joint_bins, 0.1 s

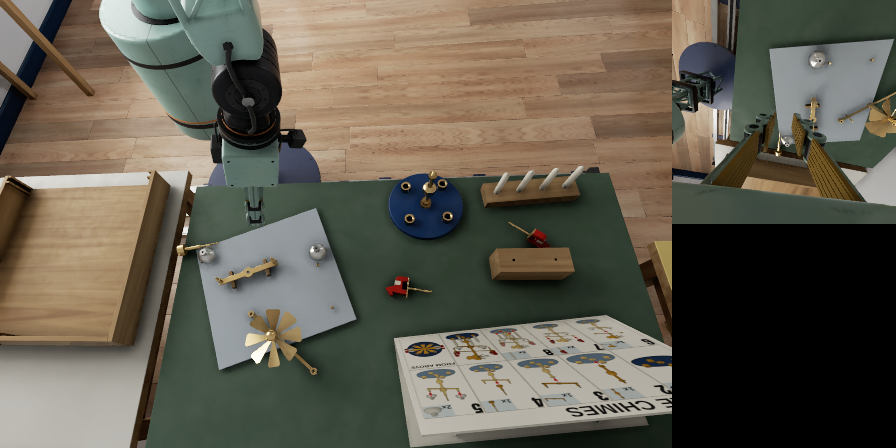R joints 57 40 138 -68 16 2, 226 -462 938, -24 -8 -97, 16 -99 4, 34. Torso joints 239. Camera 466 -801 1602, -10 41 -91, 99 3 -10

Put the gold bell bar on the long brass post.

131 134 120 129 132 114 49 128
